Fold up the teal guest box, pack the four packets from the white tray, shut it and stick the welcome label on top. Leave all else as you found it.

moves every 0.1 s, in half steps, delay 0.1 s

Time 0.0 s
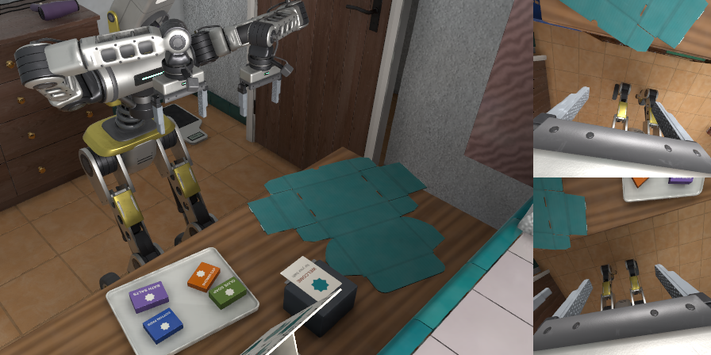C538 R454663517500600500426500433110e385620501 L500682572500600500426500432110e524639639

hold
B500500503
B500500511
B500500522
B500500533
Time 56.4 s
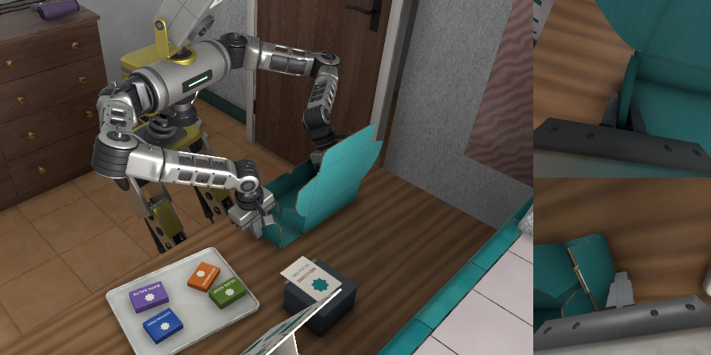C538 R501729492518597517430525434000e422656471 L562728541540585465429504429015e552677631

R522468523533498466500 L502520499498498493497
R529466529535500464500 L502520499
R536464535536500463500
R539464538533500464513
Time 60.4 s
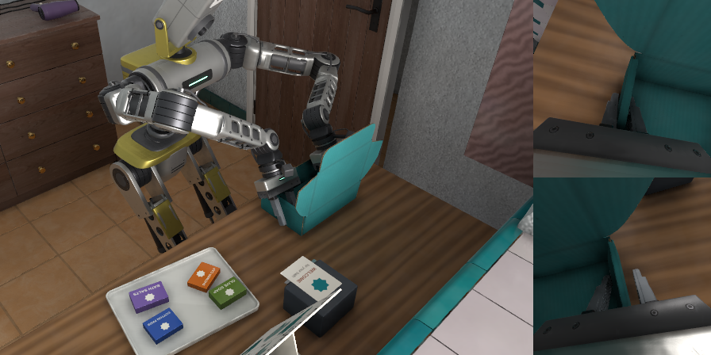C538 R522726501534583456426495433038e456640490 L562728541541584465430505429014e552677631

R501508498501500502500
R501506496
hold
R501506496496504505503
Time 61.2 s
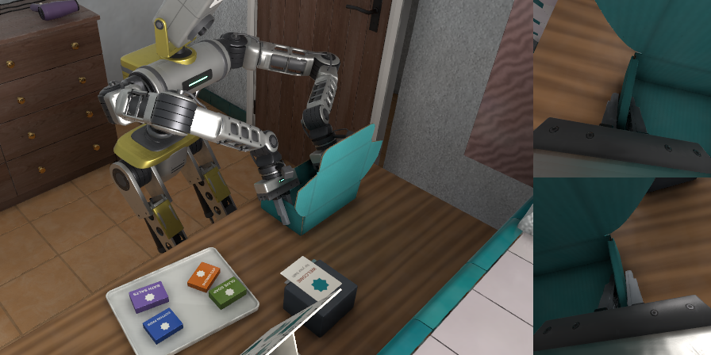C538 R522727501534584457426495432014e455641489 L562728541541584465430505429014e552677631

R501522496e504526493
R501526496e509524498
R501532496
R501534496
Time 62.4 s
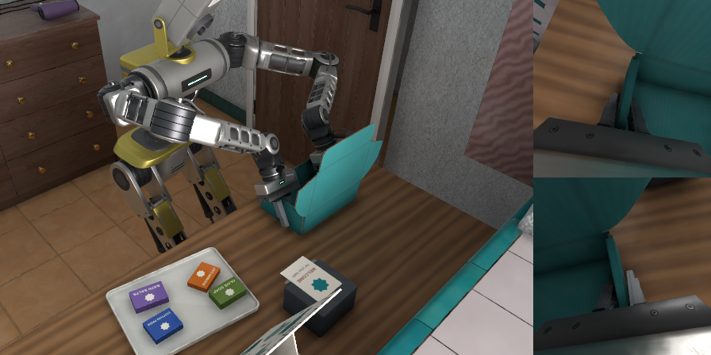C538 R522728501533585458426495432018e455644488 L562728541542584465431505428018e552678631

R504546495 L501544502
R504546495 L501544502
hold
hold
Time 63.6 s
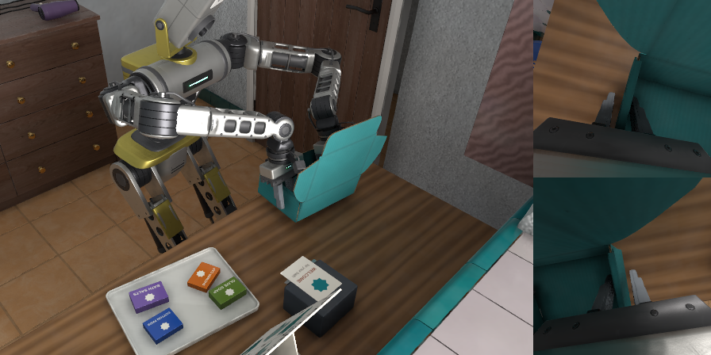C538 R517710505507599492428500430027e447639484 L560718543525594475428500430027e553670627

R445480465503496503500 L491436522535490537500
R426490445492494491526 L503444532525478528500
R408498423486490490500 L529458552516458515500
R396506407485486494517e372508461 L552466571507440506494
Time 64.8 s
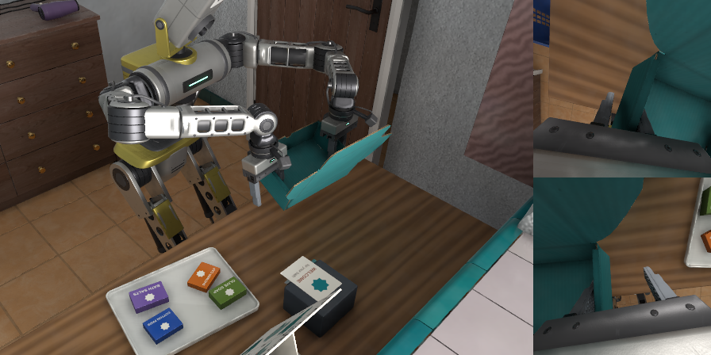C538 R507704500511599496432505427073e434638478 L554704545500600498434498425029e552663618

R497504495498498501513 L508500502501508496500
L510498503504516493486
R497502497500500500500 L508496500506520493500
L503498497506520493500
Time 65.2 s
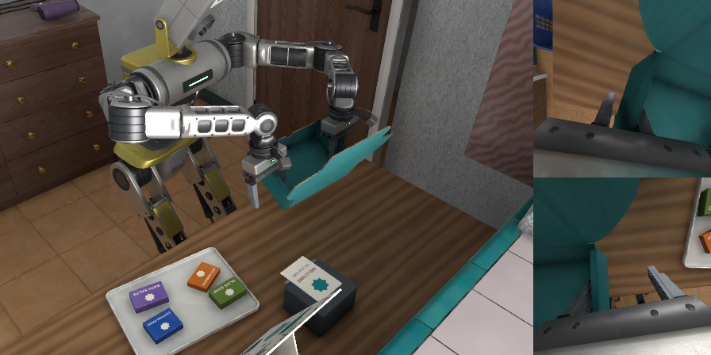C538 R507704500511599496432504427087e434638478 L555704545503600500428502430016e551662616

L502500499504512495500
R501502498 L501502498
R506504495496498499500 L503504497497500497500
R511506491491496495500 L506508495491498495500
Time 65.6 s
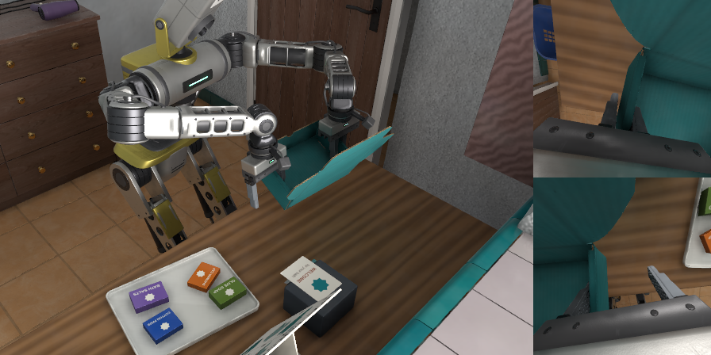C538 R507704499511599496432505427086e434638478 L555704545506600502423505436015e551661615

R519514485486494490500 L510520495486494490500
R526522481481492486500 L515532492481492486500
R532534476477490485500 L517546490477490485500
R533542474477490485500 L518554489477490485500
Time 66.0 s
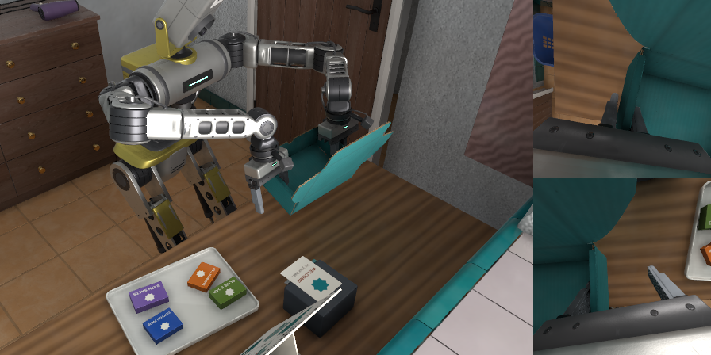C538 R512707496519597485436501423086e436639479 L557709543514599491426504432015e552665621

R530544475477490485500 L516558488478490483500
R527544479479492486500e518510503 L515558490479490486500
R521542485485494487500e516512503 L512552493484492489500
R515536490490494491500e514514502 L507544496490496493500
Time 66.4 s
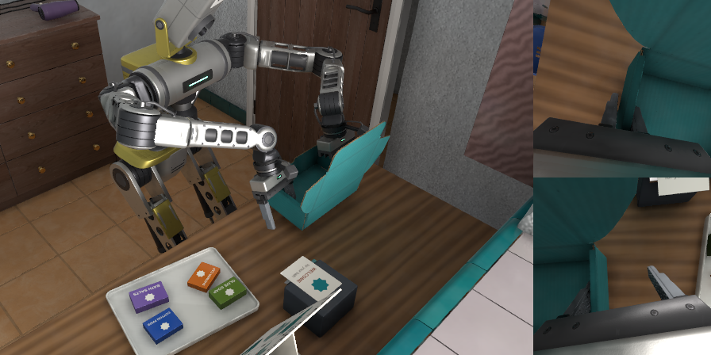C538 R518717491531591472441495419086e439642479 L561721541525594478432501427016e553672625

R508530494 L503534497493498496500
R502524499 L502524499
R500516500498500499500 L500516500
R498510499 L499510502
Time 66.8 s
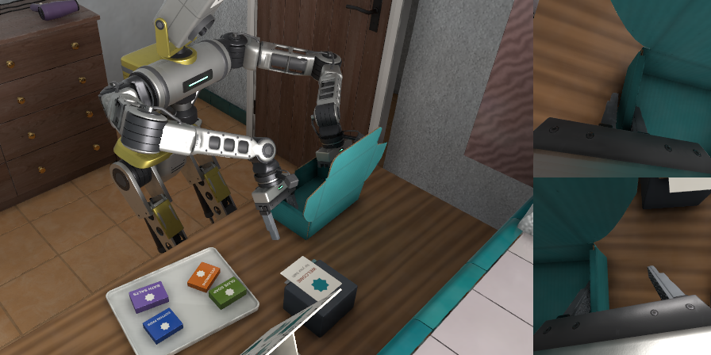C538 R520723490534589470443494418086e441644479 L561728540528593474433499426015e552675627

R498506499 L500506500
hold
hold
hold
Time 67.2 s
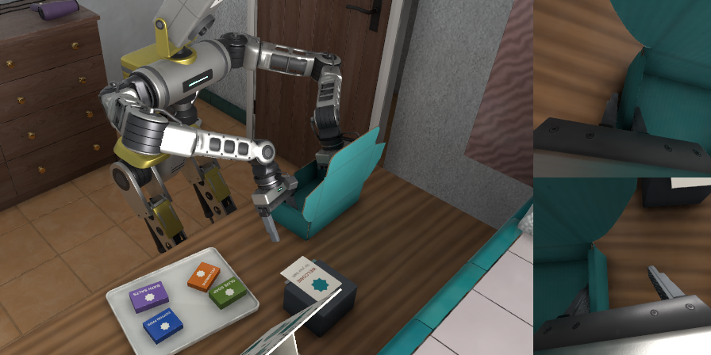C538 R519723490534589470442494418086e441645479 L561729540528593474433499426015e552675627

R503504505497504497500 L502502499496500491500
R507504510493508494488 L503502497490500483500
R510502515492510491500 L505498497489500482500
R511502518491512489471 L506496495490498483500
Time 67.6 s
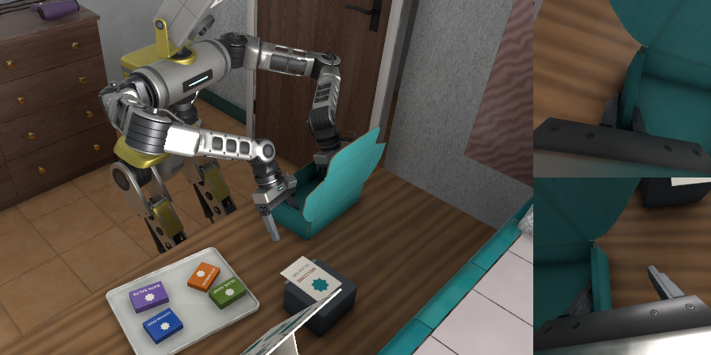C538 R521724492536586465438494422074e444645480 L562728540536588469433501426015e552676628

R512504516491512489500 L506496493490498483500
R513502514491512489482 L506494493490498483500
R513504514491512489500 L506494495492496485500
R513504514492510491484 L505494497492496485500
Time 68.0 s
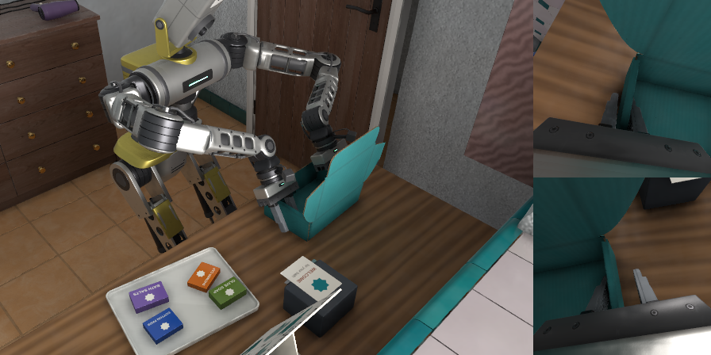C538 R523725495539580455431494428039e450646483 L563726538546581464435504424016e552677629

R508504509495506494500 L505496497
R504504501
hold
hold
R500502500500500500476 L502500501501498498485
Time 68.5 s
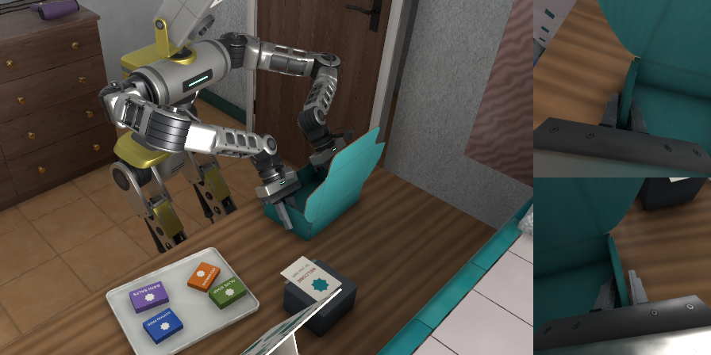C538 R524725496540578453429494430024e452647485 L563726538549579463435505424015e552677629

hold
R498504499499500502500
hold
L504502501504496495503
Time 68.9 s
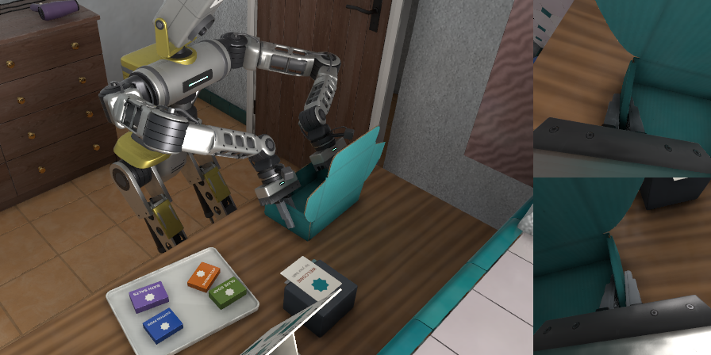C538 R525725496543579455431497428010e450647483 L563725538547579461434502425009e552677630

hold
R497504495494508505510
R498508493494506505503 L500506500
R499510498 L500510500
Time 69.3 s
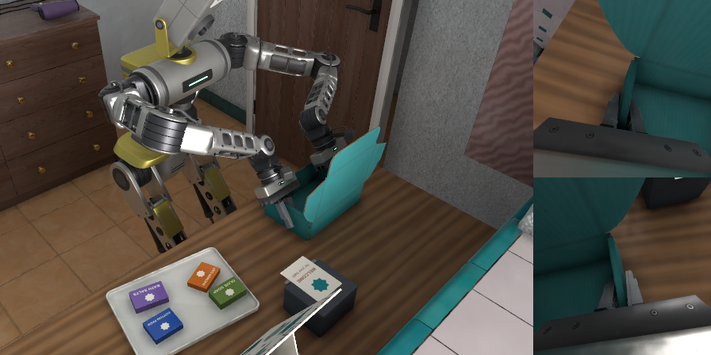C538 R524725496542579455430497429020e451647484 L564725538549579462435504424013e552677629

R501516498 L500514500
R499520498 L500520500
R499526498 L500524500
R499530498 L500530500
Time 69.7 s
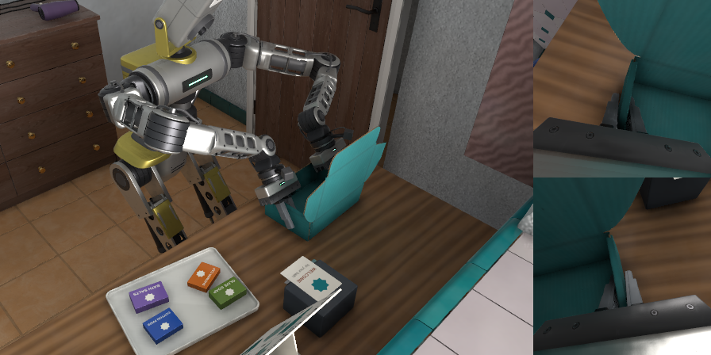C538 R525726496542578454430496429013e451648484 L564726538550578463435505424013e552677629

R499534498 L500534500
R499536496 L500536500
R499536496 L500536500
R499534496496502501500
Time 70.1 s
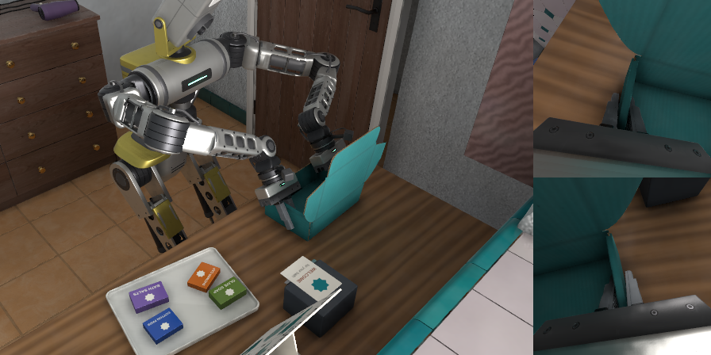C538 R524726497541579455430496429013e452648484 L564726538549579463435505424014e552677628

hold
hold
hold
hold
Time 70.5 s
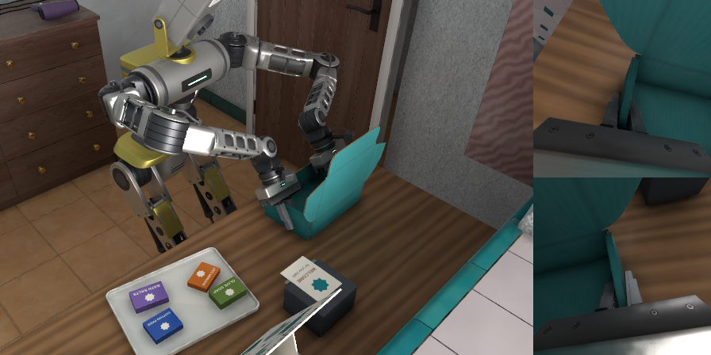C538 R524727497540580455430496429013e452648484 L563727538548580463435505424013e552677628

hold
hold
hold
hold
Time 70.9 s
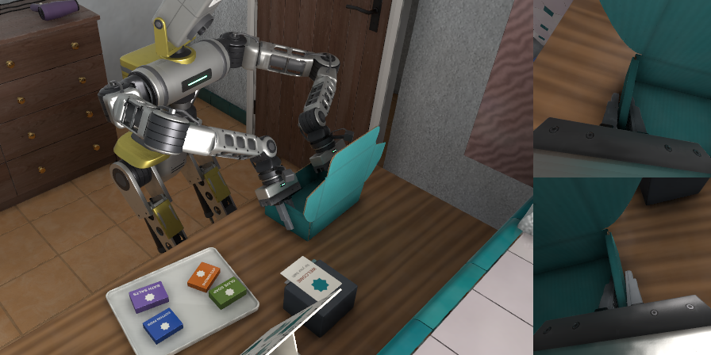C538 R524727497540580455429496429013e452648484 L563727538548580464435505424014e552677628

hold
hold
hold
hold
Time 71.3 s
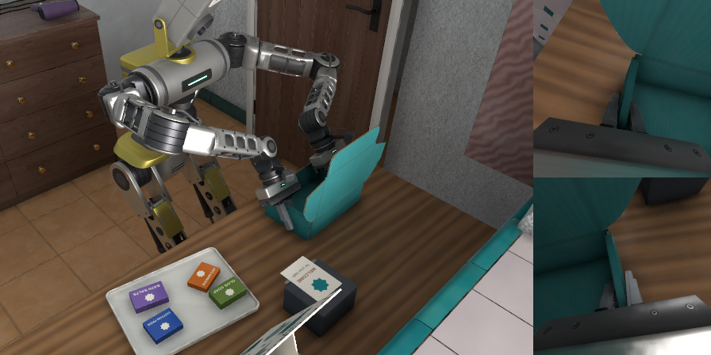C538 R524727497540580455429496429013e452648484 L563727538548580464435505424014e552677628

hold
hold
hold
hold
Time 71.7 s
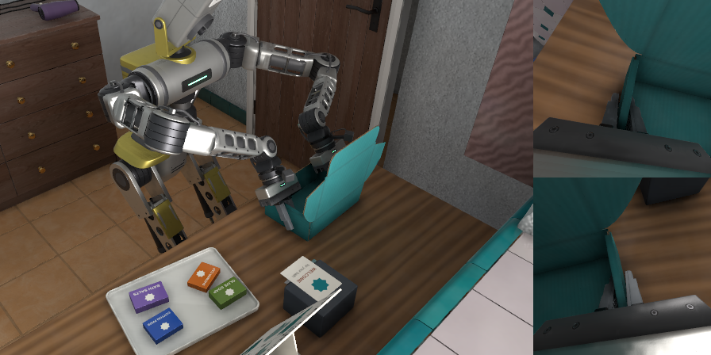C538 R524727497540580455429496429013e452648484 L563727538548580464435505424014e552677628

hold
hold
hold
hold
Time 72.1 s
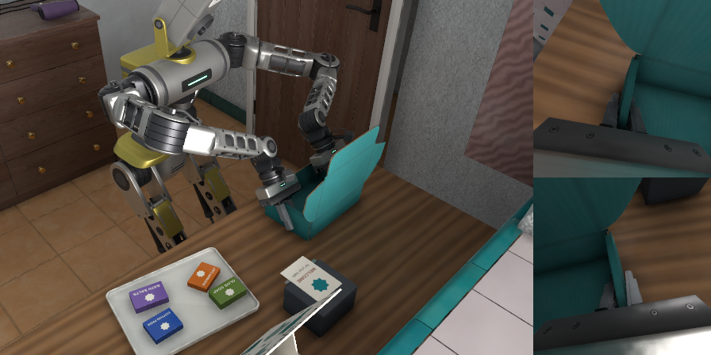C538 R524727497540580455429496429013e452648484 L563727538549580464435505424014e552677628

hold
R502534494 L502536499
R502538494 L502540499
R500542494 L502542499
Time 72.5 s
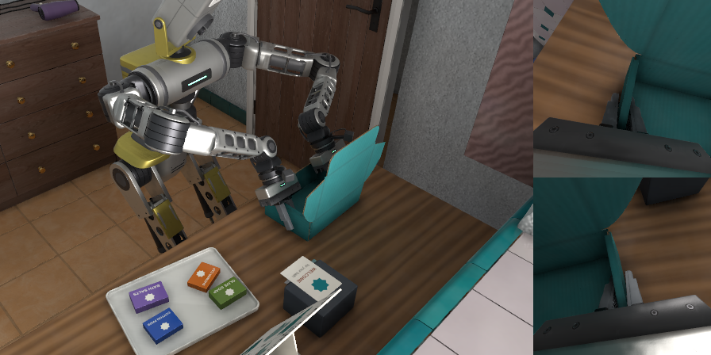C538 R524727497540580455429496429013e452649484 L563727538549579464435505424014e552677628

R499544496 L502544499
L502544499
hold
L502544499
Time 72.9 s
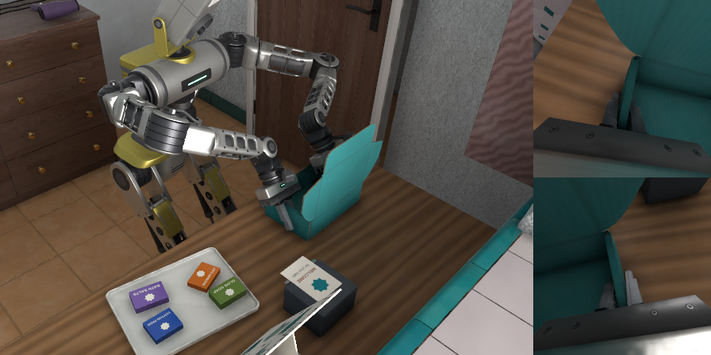C538 R524727497540580456429496429013e452649484 L563727538548580464435505424014e552678628

R502542494
hold
hold
hold
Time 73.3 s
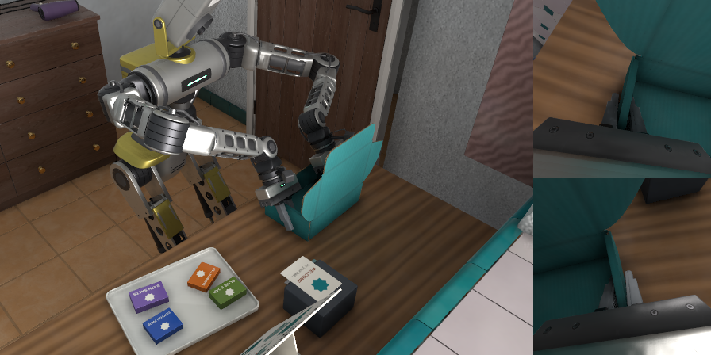C538 R524727497539581456429496429013e452649484 L563727538548580464435505424014e552678628

hold
hold
R504528493493498496500 L503528497495500494500
R507514492493496494517 L503514497495500496516
R507502492 L503504497493502496500
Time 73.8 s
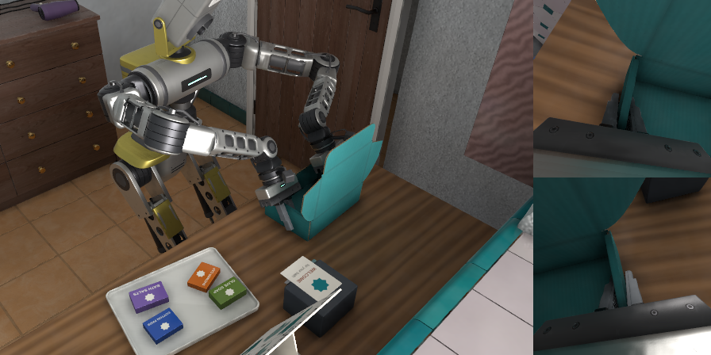C538 R524727497540581457430496429013e451648484 L563727538547581464435504424014e552677628

R507496492494498492500 L503496497
R506492493498496493500 L503492497493502496500
R503492497500496494500 L501490496492504498500
R502492501 L501492498
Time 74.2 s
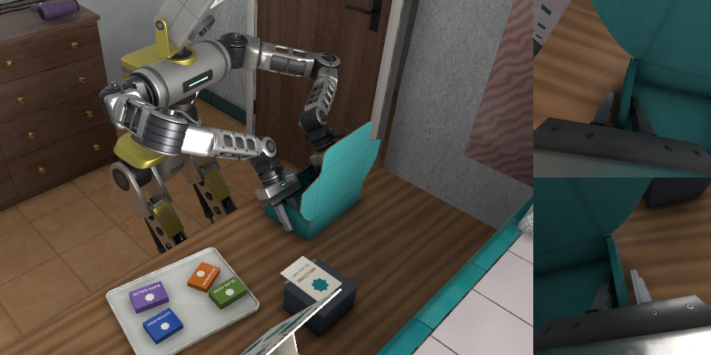C538 R525726496543579457431498427030e449648483 L564726538547579461434502424030e552677630

hold
L501500498500500500500
hold
hold
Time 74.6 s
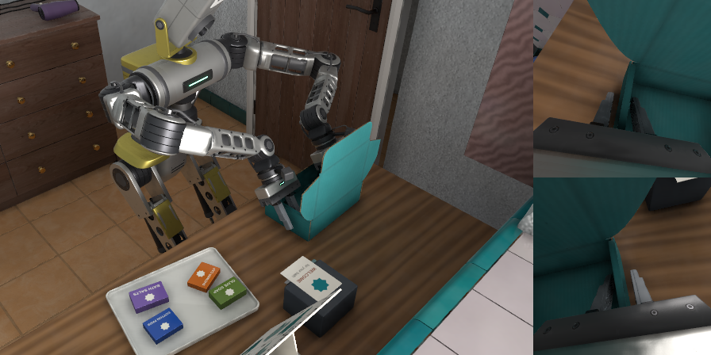C538 R525725496544578457432498427030e449647483 L564725538547579459434501425030e552677631

hold
hold
R498502499 L498504501
R498502501
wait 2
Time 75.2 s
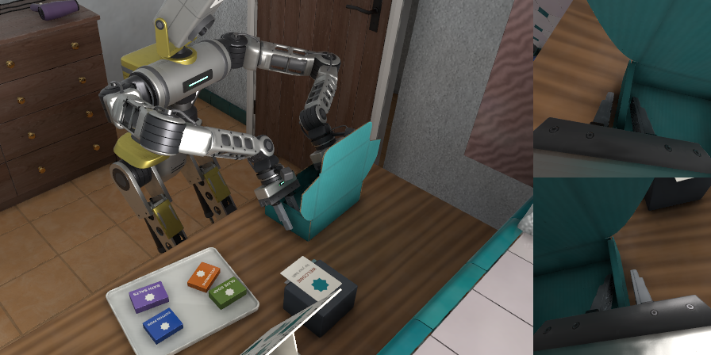C538 R525725496544578457432498427030e449647483 L563725538547578459434501425030e552677631

hold
R498490501511500512500 L498492501509500511500
R494476505524500526500 L497480503519500522500
R489454509538502540500e486498492 L494466505526502533500
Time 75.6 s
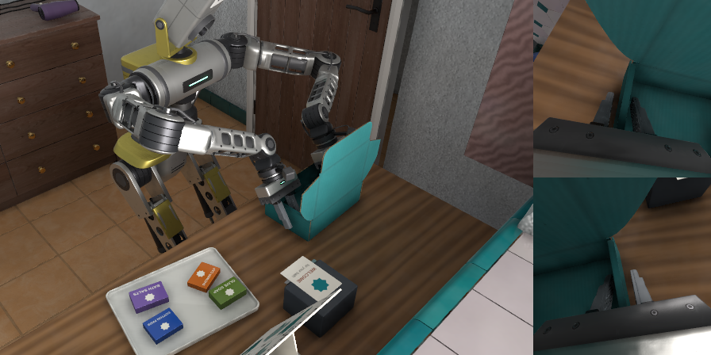C538 R524722497537585463432498427030e448645483 L563723538540585465434501425030e553674629

R483438516549500552500e495522490 L489460509533502539500
R475438516549498547500 L486450513536500542500
R470448510537498536504 L482444518537498544500
R461462491517496520500 L488444528529488537500
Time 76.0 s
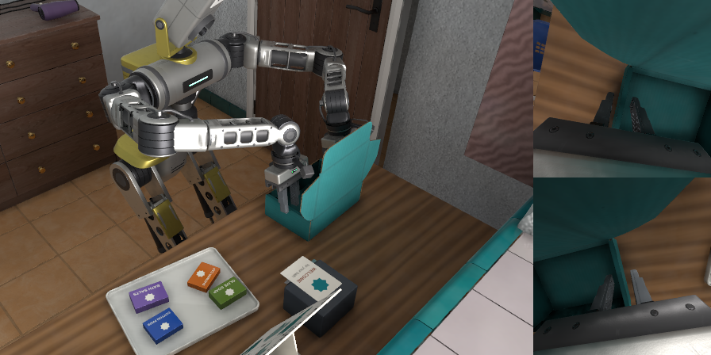C538 R519709499506600494432500427034e447647481 L560712541512599489433500425030e552666619

R447478468503494505518 L500452537519474526500
R427490443493494494500 L513462548511458514500
R413494427489492486527 L526470555505446506500
R409498419489488486500 L531472559499440502500
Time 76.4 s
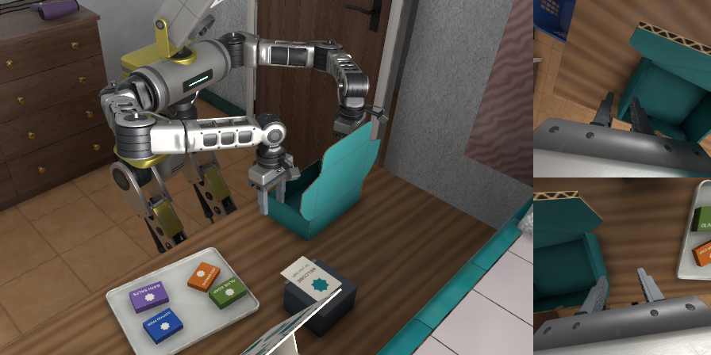C538 R505706488509599492436500423079e430647474 L563703551500600500457500409030e552662621

R408504417492484491514 L531470559500440500500
R411512414495480496500e387524486 L531472559500440500500
R414520410498478499500e399524496 L531472559500440500500
R417528413500478500500e408528502 L527476551500450500500
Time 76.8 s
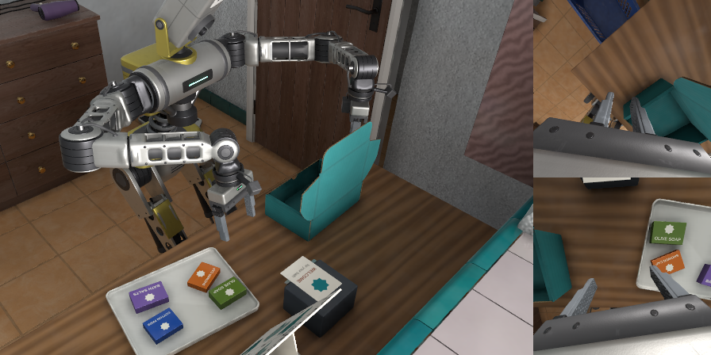C538 R485708470515598490448500415093e404652471 L570697564500600499502499400030e553660632

R418532416500478500500 L520482537500462500500
R431530430499480502500 L512492522502478501500
R452522451499486502500
R475512472499492502500
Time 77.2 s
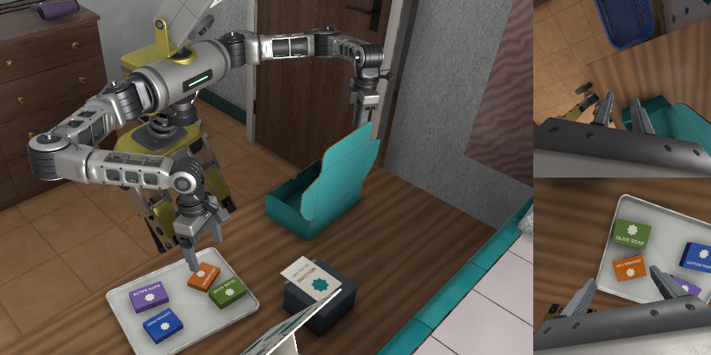C538 R470714455516598493460500408093e390657473 L573694569500600500520500402030e553659636

L501500498
hold
hold
hold
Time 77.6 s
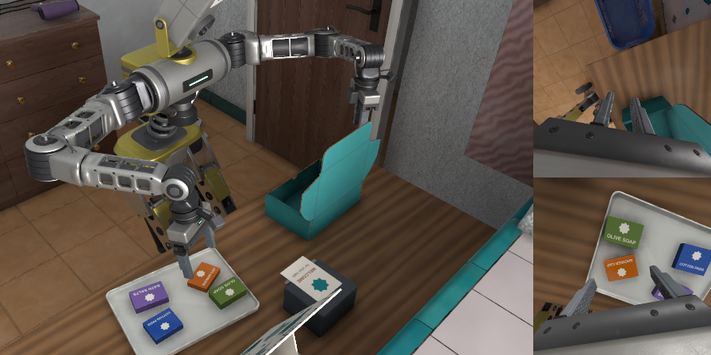C538 R469714454516599493461500408093e390658473 L573694569500600500520500402030e553659636

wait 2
R502498501 L500498500
hold
R500498500
hold
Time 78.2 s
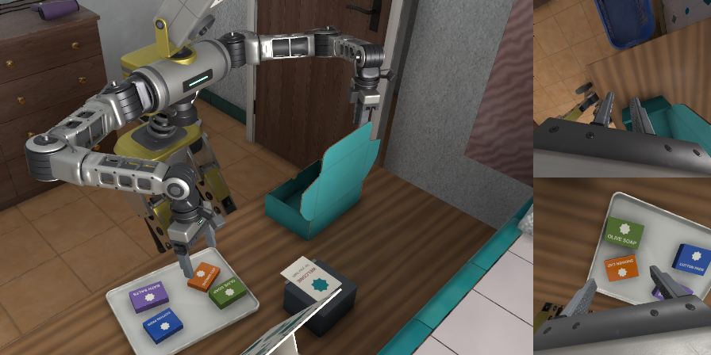C538 R469714454516599493461500408093e390658473 L573694569500600500520500402030e553659636

hold
R502516501
R504534501501500498497
R504552501
R502560501500500500497
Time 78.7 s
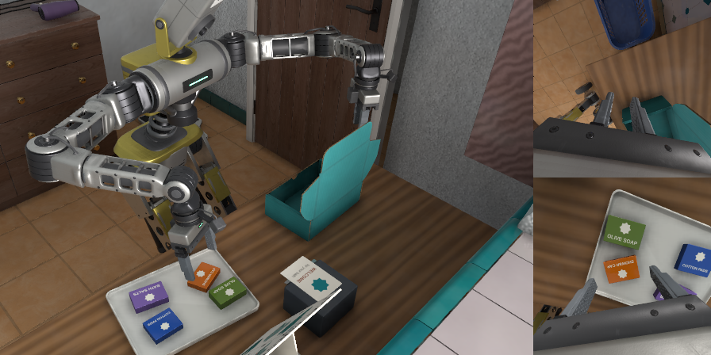C538 R470719454516598493461500408090e390659472 L573694569500600500520500402030e553659636

R502550501
R502536501
R500518500
hold
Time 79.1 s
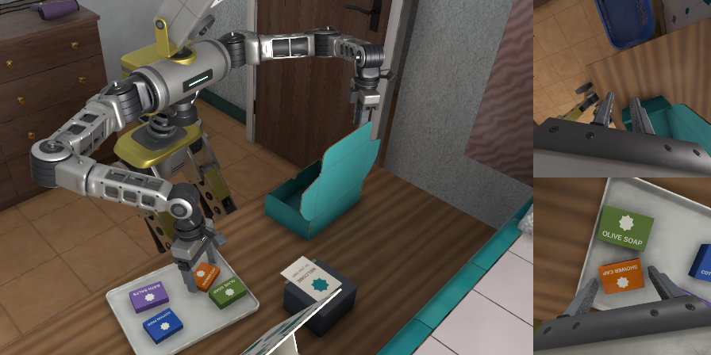C538 R470728454516598493461500408087e392661472 L573694569500600500520500402030e553659636

hold
R500500500500500500479
hold
hold
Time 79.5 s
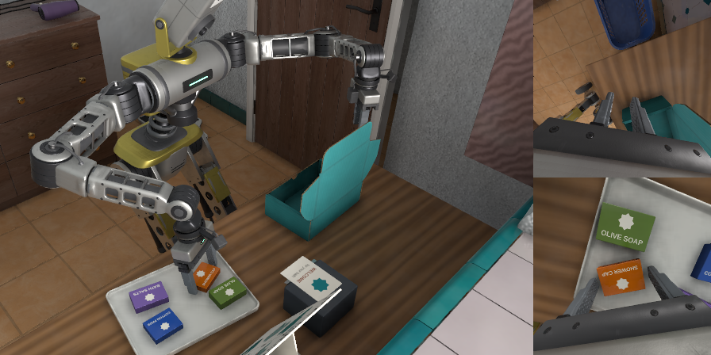C538 R470729454516598493461500408069e392661472 L573694569500600500520500402030e553659636

hold
R499496502
R499472502
R500446500
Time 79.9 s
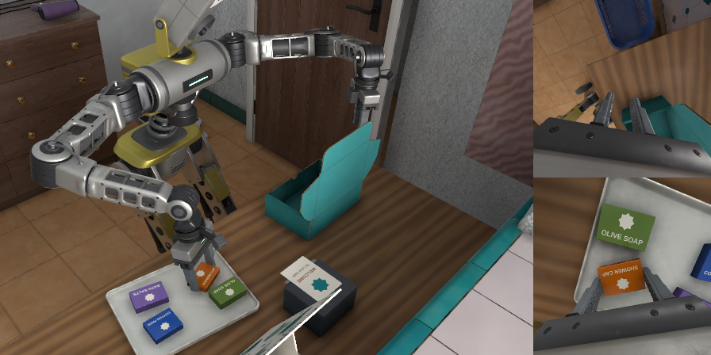C538 R470726454516598493461500408068e391661472 L573694569500600500520500402030e553659636

R501438498e495482503
R500444500e499482502
R500466500e499486502
Re500498500
